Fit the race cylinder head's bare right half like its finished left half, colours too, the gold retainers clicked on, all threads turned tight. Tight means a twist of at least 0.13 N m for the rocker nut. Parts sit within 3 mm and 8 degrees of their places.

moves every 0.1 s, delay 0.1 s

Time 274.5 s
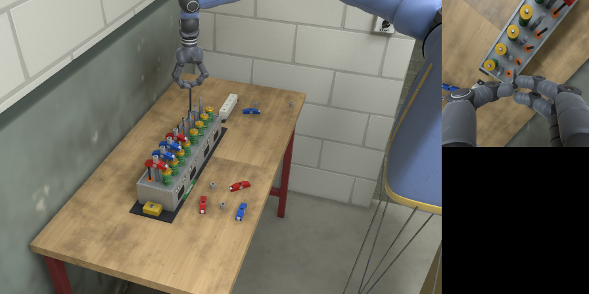C537 R470728659498600495403497475000t500487658i515510660m485507659e578614665

R504503508499500498500
R505503511499500498500
R506504513499500498500
R505504511499500499500
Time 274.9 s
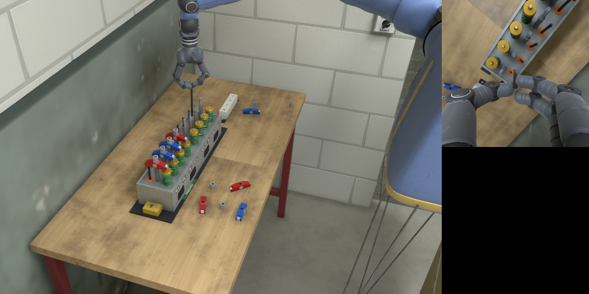C537 R471730663500600494403499475000t500487658i515510660m485508659e577614664

R504505507
R502504502
R501502499
R501501497
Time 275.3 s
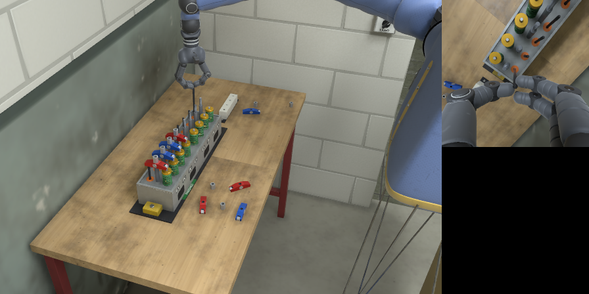C537 R472732667501600493403499475000t500487658i515510660m485508659e577616665

R501502498
R501503499
R501503499
R501501499
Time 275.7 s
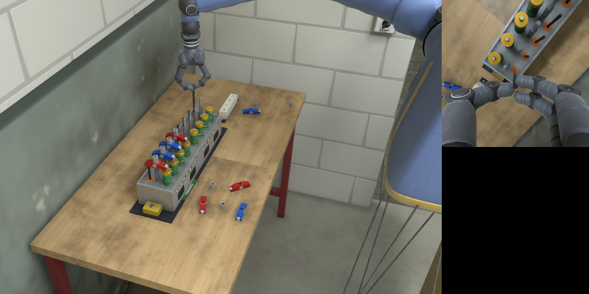C537 R472734667501600493403499475000t500487658i515510660m485508659e577617665

R501499498500500500500
hold
hold
R501507499
R501517499
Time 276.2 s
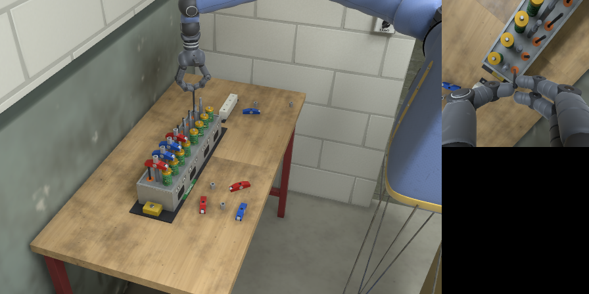C537 R472735667501600493403499475000t500487658i515510660m485508659e577617664

R501522499
R501521499500500500500
R501520499e492514493
R501520498
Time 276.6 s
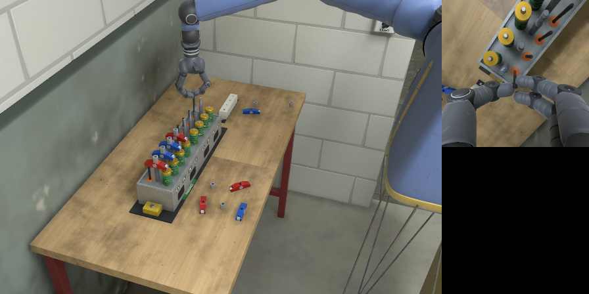C537 R472744667502600493403500475000t500487658i515510660m485508659e575623664

R501519498
R502518498
R501513499
R501506499t500501500i500497499
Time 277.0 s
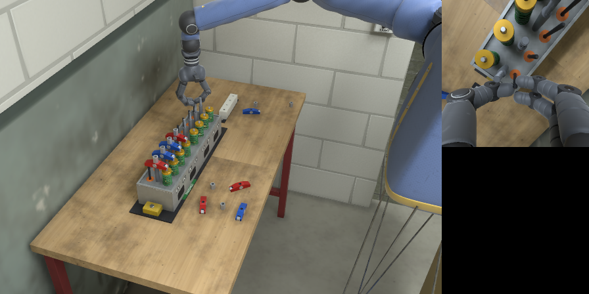C537 R472753667502600493403500475000t500487658i515510660m485508659e574628662

R501501498i500499500
Rt500499500i500501500m500501500
Rt500498500i500502500m500503500
Rt500496500i500504500m500504500
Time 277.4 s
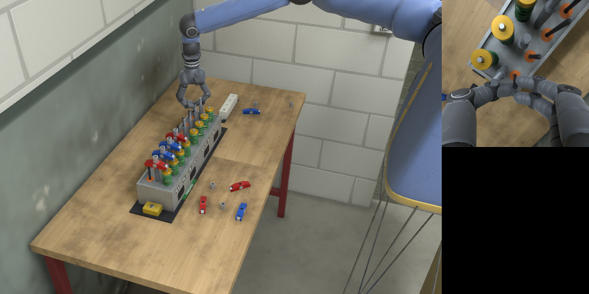C537 R472755667501600493403500475000t500487659i515510661m485508659e574629662

Rt500495500i500505500m500505500
Rt500495500i500506500m500507501
Rt500497500
Rt500499500i500503499
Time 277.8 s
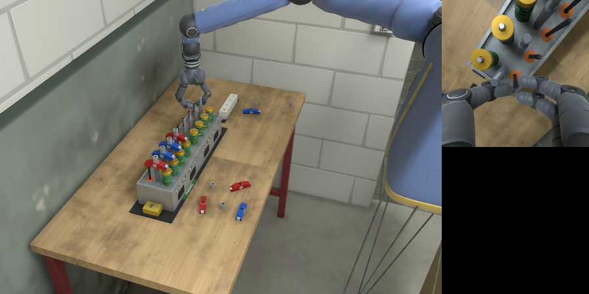C537 R472755667501600493403500475010t500482659i515515661m485513659e574629662

Rm500502500
hold
hold
hold
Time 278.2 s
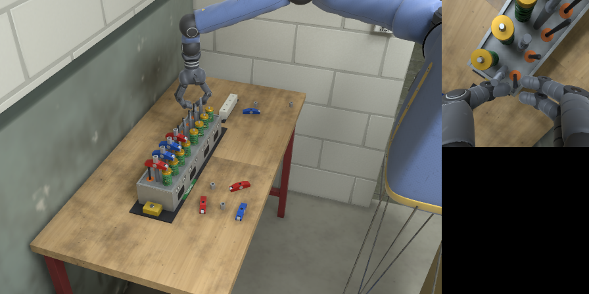C537 R472755667501600493403500475014t500481659i515518660m485517660e574629662

hold
hold
hold
hold
hold
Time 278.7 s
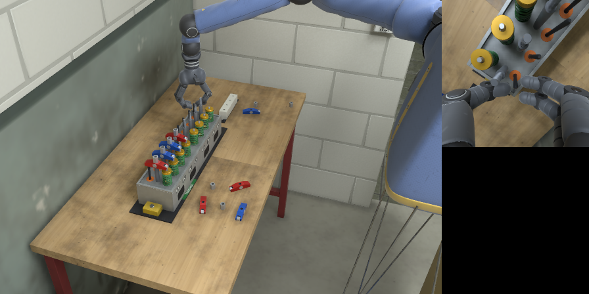C537 R472755667501600493403500475014t500481659i515518660m485517660e574629662

hold
R501491499
R501483499
R501472498
R501466498e498483498
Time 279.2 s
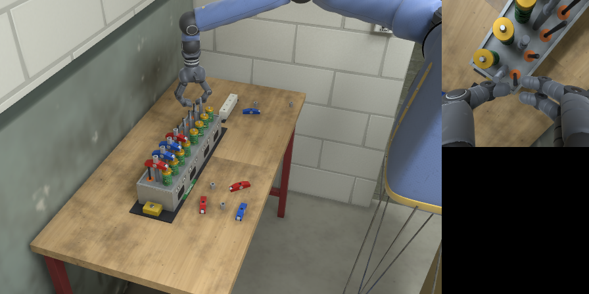C537 R472752667501600493403499475014t500481659i515518660m485517660e575627663

R501462499
R501464499
R501472499
R501481498
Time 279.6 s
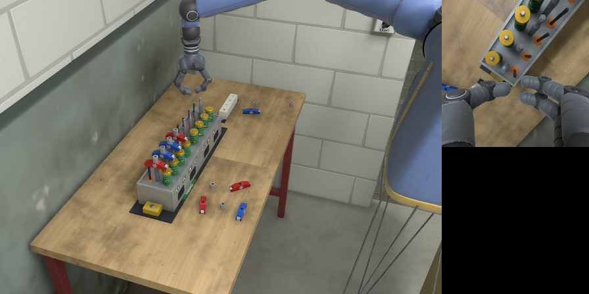C537 R472738667501600493403499475014t500481659i515518660m485517660e577619664

R500490498
hold
hold
hold
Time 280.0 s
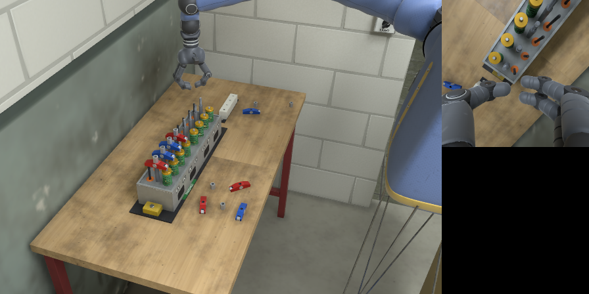C537 R472733667501600493403499475014t500481659i515518660m485517660e577616664

Ri500500501
Rt500492508i500508508m500509508
Rt500470520i500530519m500531519
Rt500445520i500549519m500550519
Rt500443510i500557510m500557510
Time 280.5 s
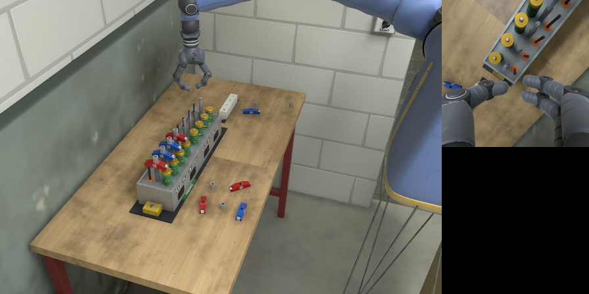C537 R472733667501600493403500475034t500471668i515528669m485528669e577616664

Rt500460500i500540501
Rt500477495i500524497m500523497
Rt500489497i500512497m500512497
hold
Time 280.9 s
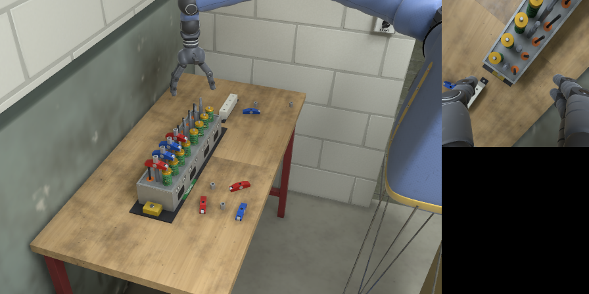C537 R472733667501600493403500475148t500413678i515584680m485583680e577616664

Rm500504499
R502495497t500510500i500493500m500493500
R504488494500498500500t500513500i500488500m500487500
R508485486500495500500t500512500i500488500m500488500
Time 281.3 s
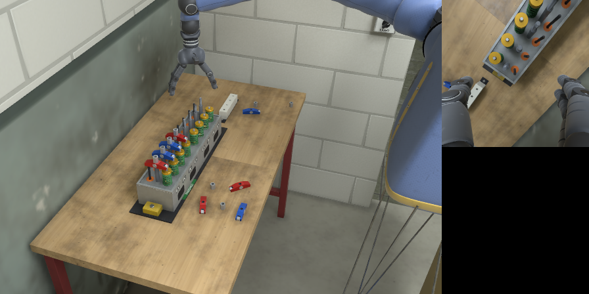C537 R472732667501600493403500475152t500410677i515588678m485588678e577616664

R514491473501491500500t500509500i500489500m500489500
R519499463501488500500t500507500i500489500m500489500e506495505
R521505460500485500500t500506500i500489500m500489500e505497504
R521508460500483500500t500505500i500489500m500489500
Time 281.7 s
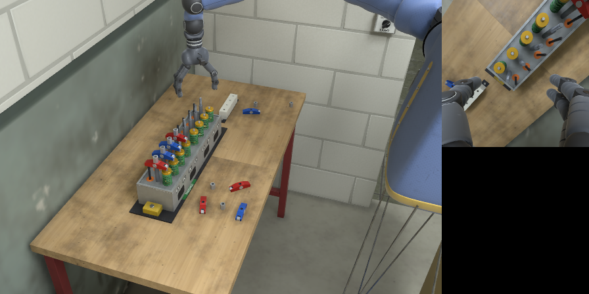C537 R477730657502600494407500463125t500425677i515572678m485572678e581612667

R522511460500482500500t500506500i500489500m500489500
R521510461500480500500t500507500i500488500m500488500
R521512461500478500500t500508500i500488500m500488500
R521512461500477500500t500509500i500488500m500488500e497500497
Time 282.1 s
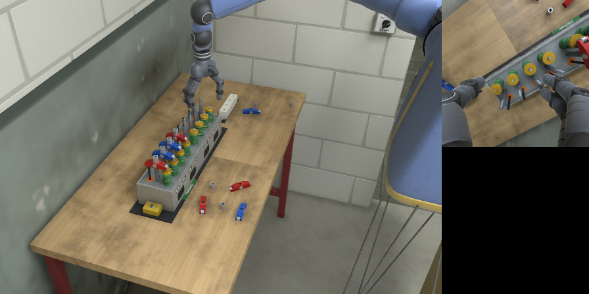C537 R486734640503600496421500439104t500432677i515559678m485559678e583611669

R521513461500477501500t500509500i500488500m500488500e495500496
R520513462501477501500t500509500i500488500m500488500
R520514462500477501500t500509500i500488500m500488500
R520516462500477501500t500509500i500488500m500488500
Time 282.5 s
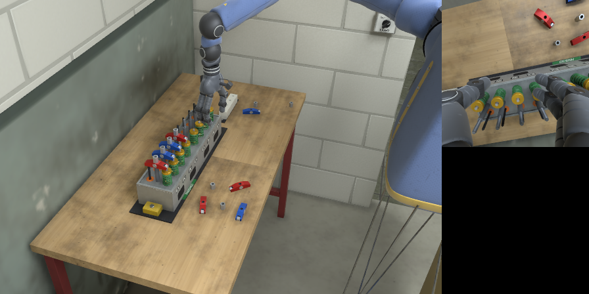C537 R494740626503600498443500418082t500441677i515546678m485546678e582611668

R520515463500476501500t500511500i500488500m500488500
R520516462500476501500t500511500i500494500m500494500e489504491
R520517463500477501500t500512500i500494500m500495500
R520518463500478501500t500513500i500496500m500496500
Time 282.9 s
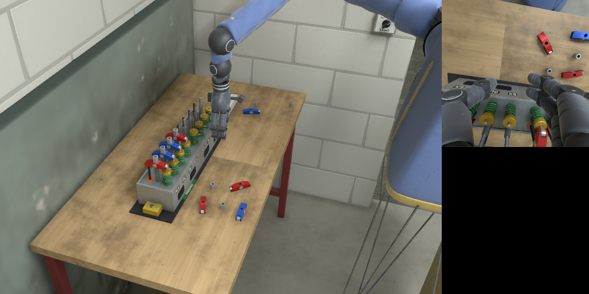C537 R503748608502600500480500402054t500455677i515531678m485531678e578612665

R520519464499479500500t500513500
R519521466499480500500t500503499i500497499m500497499
R518522466500481501500t500503499i500499500m500499500e486512488
R518525467500483501500t500503499i500498500m500498500e485514487
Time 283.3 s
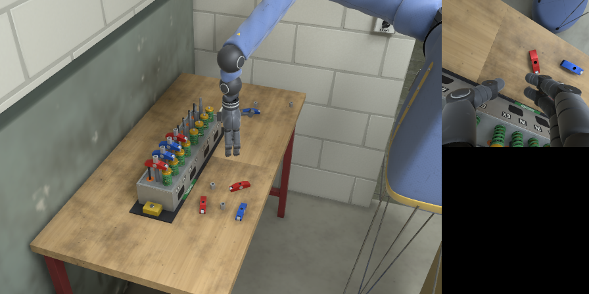C537 R510757592501600500512500401036t500469677i515527678m485527678e573616661

R516527469499484501500t500507499i500497500m500497500e486518487
R514527475499487501500t500501500i500501500m500501500
R510524484500491500500t500501500i500501500m500501500
R504516492500495500500
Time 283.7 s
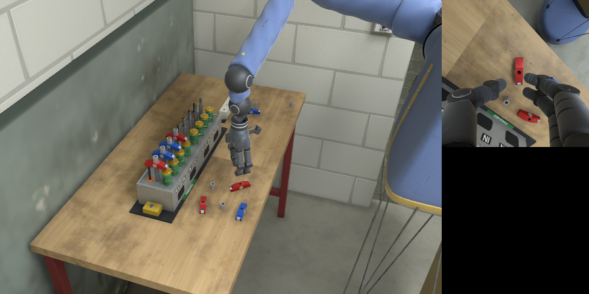C537 R516768581500600500534500406031t500472676i515525678m485525678e566623655

R502508496
hold
hold
hold
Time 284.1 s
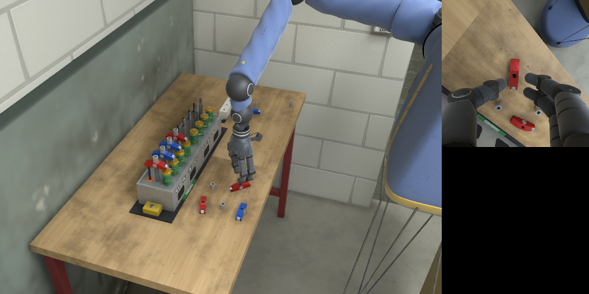C537 R518774578500600500540500408032t500472676i515527678m485527678e565626653

R500499499
hold
R499500499
hold
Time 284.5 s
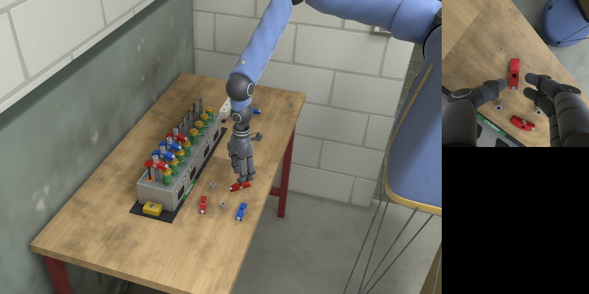C537 R518774578500600500540500408032t500472676i515527678m485527678e565627653

R500499499
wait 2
R501506500
R501515500
R502521500500500501500
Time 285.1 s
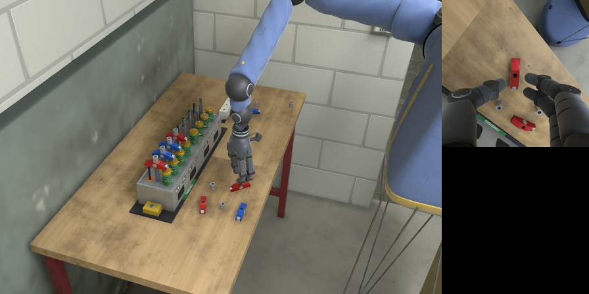C537 R518776578500600500540500408032t500472676i515527678m485527678e565628653

R502523501
R502519500
R500512499
R500505498
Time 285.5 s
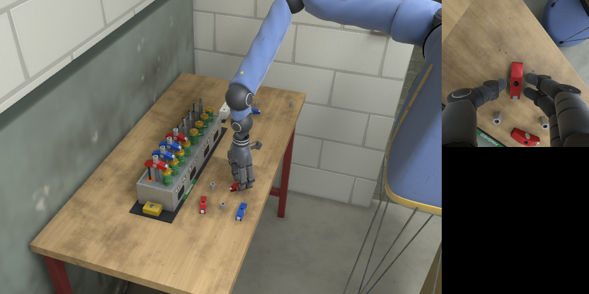C537 R518785579500600500540500408032t500472676i515527678m485527678e564635653

hold
hold
Rt500503500i500496500m500496500
Rt500511500i500488500m500488500
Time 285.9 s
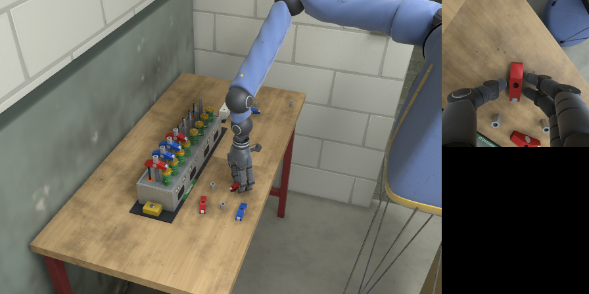C537 R518787578500600500540500408032t500472676i515527678m485527678e564636653

hold
R501499499t500501500i500499500m500499500
Rt500501498i500499498m500499498
Rt500506497i500496497m500496497e499499499
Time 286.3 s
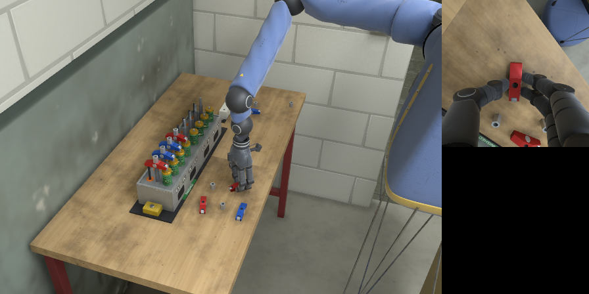C537 R518787579500600500540500408020t500477677i515520679m485520679e564636653

Rt500508497i500494498m500494498
R500498499
Rt500508498
Ri500494498m500494498
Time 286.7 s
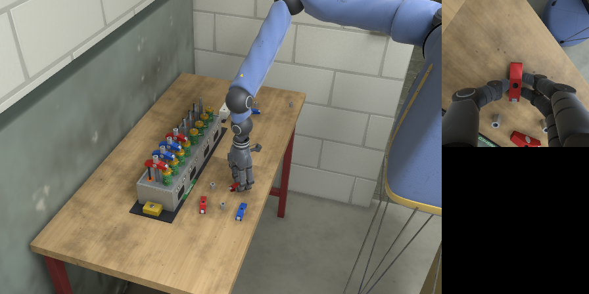C537 R518787579500600500540500408018t500479676i515519678m485519678e564635652

Ri500493498m500493498
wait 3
R501498498
hold
R501498499
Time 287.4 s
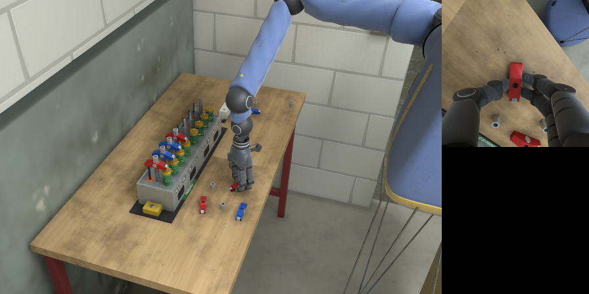C537 R518787578500600500540500408017t500479676i515519678m485519678e564635652

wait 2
R500489499500499500500
R499478501500496500500
R495467510500489500500
R491461520500481500500e516481517
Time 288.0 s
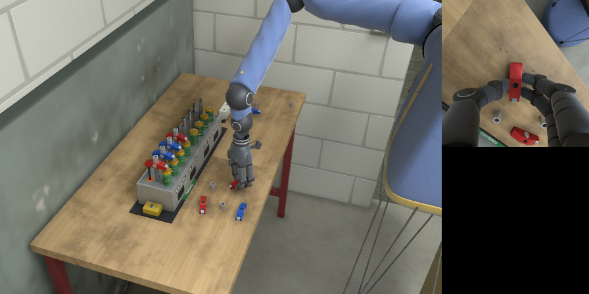C537 R518784579499600500541500409017t500479676i515519678m485519678e565632653

R486461529500475500500e520481519
R484465535500471500500e516474514
R482467538500467500500
R480466538501464500500
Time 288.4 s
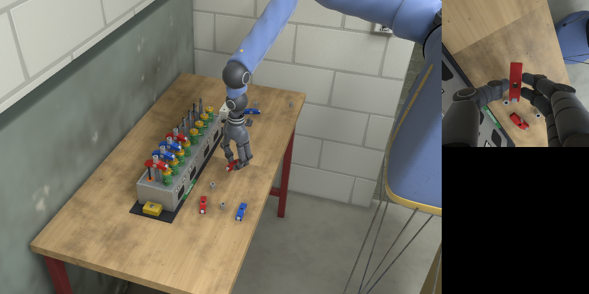C537 R514769589500600500567500425017t500479676i515519678m485519678e572622660

R482472539501461500500
R481472538500460500500e509471503
R481474540500460501500e508471501
R481475539501461501500e506474499
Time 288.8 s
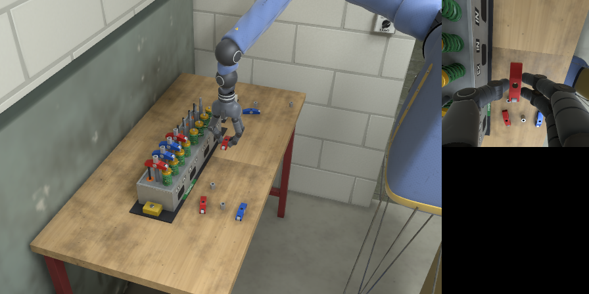C537 R504755609500600499598500480017t500479676i515519678m485519678e577608663

R481476540501460501500e504477497
R479476542501459500500e502477495
R480477542501461500500t500509497e500480494
R480478542500462501500
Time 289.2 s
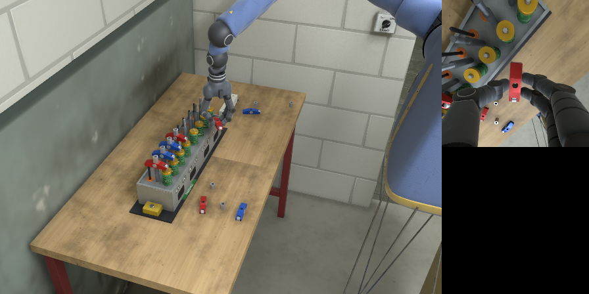C537 R496745628500600500592500539017t500479676i515519678m485519678e580596662

R479479544500463501500e501496500
R479481544501466501500e502513506
R479484542501471501500e502523509
R481488541501476500500e499528508
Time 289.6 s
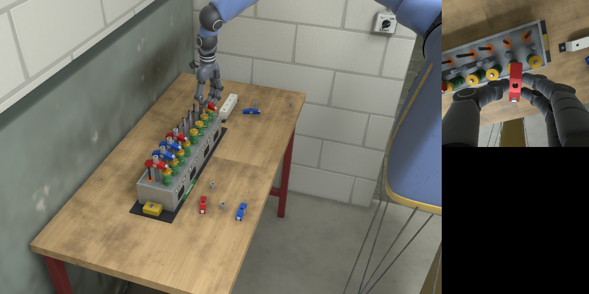C537 R487736647500600500559500581017t500479676i515519678m485519678e581593662

R486495531501483500500e496527505
R491502519501489500500e495524502
R496503507e496516500
R499499501501498501500
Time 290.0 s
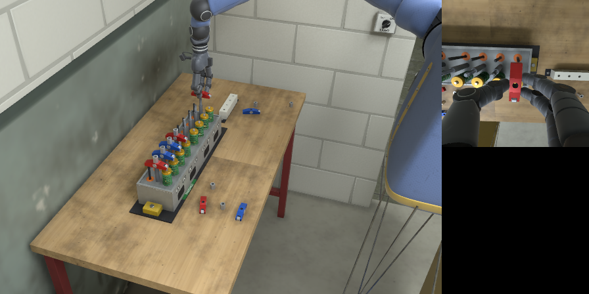C537 R481734661500600500536500593017t500479676i515519678m485519678e581602665

hold
hold
hold
hold
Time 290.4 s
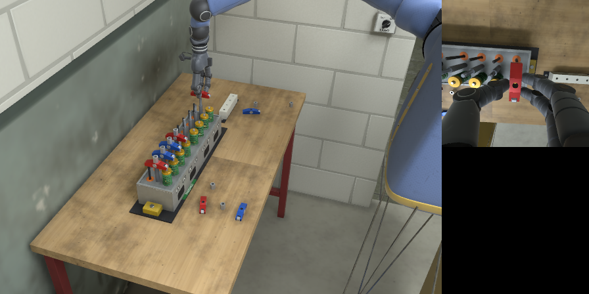C537 R480735662500600500533500594017t500479676i515519678m485519678e582603666

R501502499
R501505499e497515501
R501506499500501500500e497519502
R501506499e497517501
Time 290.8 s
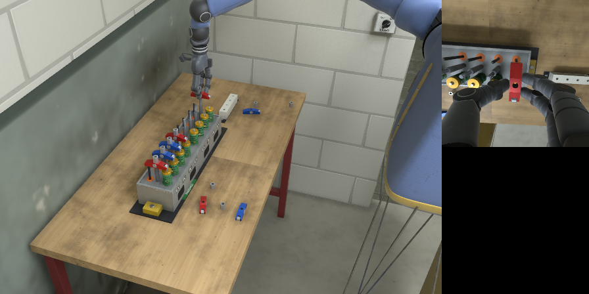C537 R480736663500600501533500594017t500479676i515519678m485519678e582605666

R501504498e496512499
R501503498
R500500498
hold
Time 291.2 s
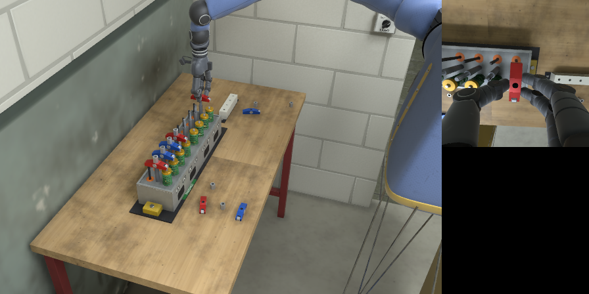C537 R480739663500600500534500594017t500479676i515519678m485519678e582609667

hold
hold
R501502499
R501506499
R501508498
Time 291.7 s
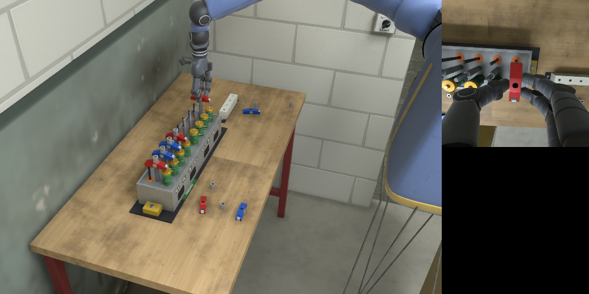C537 R480740662500600500534500594017t500479676i515519678m485519678e582610667

R501508498
R501508498
R501507498
R501505499
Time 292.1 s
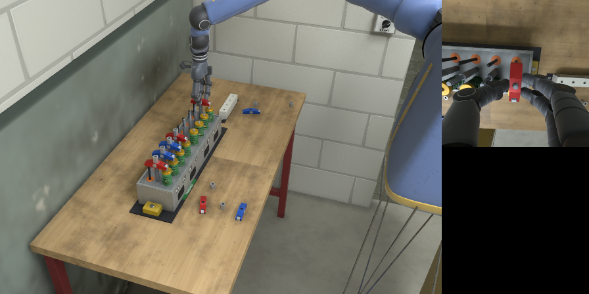C537 R480745662500600500534500594017t500479676i515519678m485519678e581612667

R501503499t500507498i500495499m500495499
R501500499t500502499i500498499m500498499
R502499500t500499500i500501500m500501500
Rt500498500i500502500m500502500
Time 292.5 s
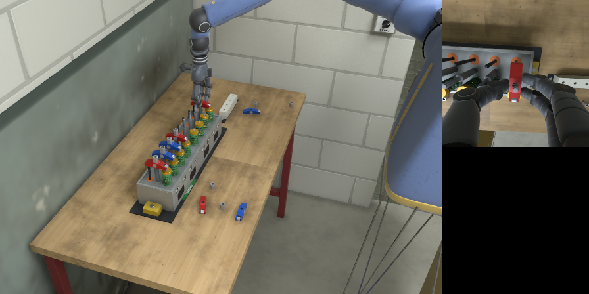C537 R480746663500600500534500594018t500479676i515519678m485519678e581614667

Rt500498500i500503500m500503500
Ri500502500m500502500
hold
R501498498
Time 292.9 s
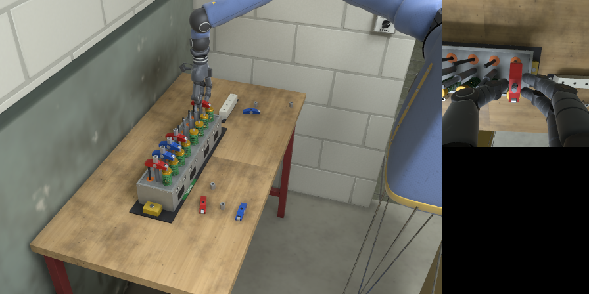C537 R480747663500600500534500594023t500476676i515522678m485522678e581614667

hold
R501498498i500501500m500501500
R501498498
Rt500499500
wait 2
R501489498t500496500i500504500m500504500
R502479499500501500500
R509471505500509500500
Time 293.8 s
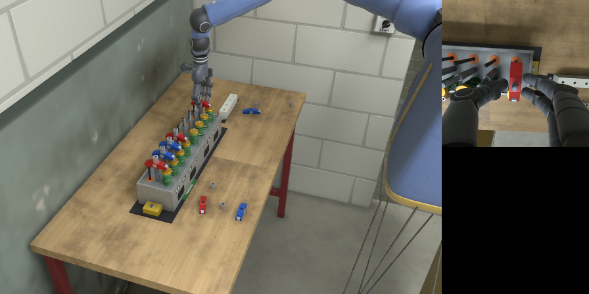C537 R480745663500600500534500594026t500475676i515524678m485524678e581613667

R518472513500519499500
R528485522500530499500
R533502528500538500500
R535514529500542500500
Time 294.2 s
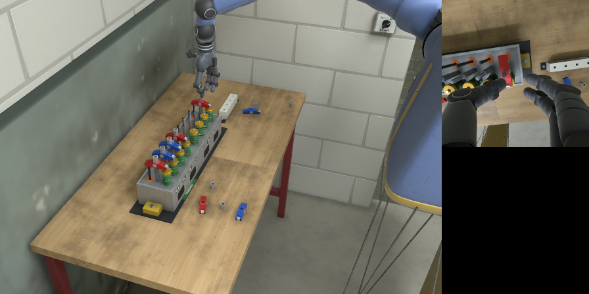C537 R487735668500600500558500582033t500472676i515527678m485527678e590609673

R531516526500543499500
R529517523500544499500e522520514
R527516521500544499500e523519514
R527516520500544500500e522521513
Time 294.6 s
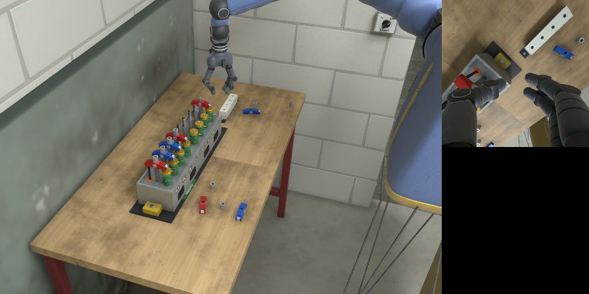C537 R500742679500600500592500538033t500472676i515527678m485527678e604617682

R526516521500545500500e521520511
R527520521500545500500
R526521520500544500500
R526520520500544500500
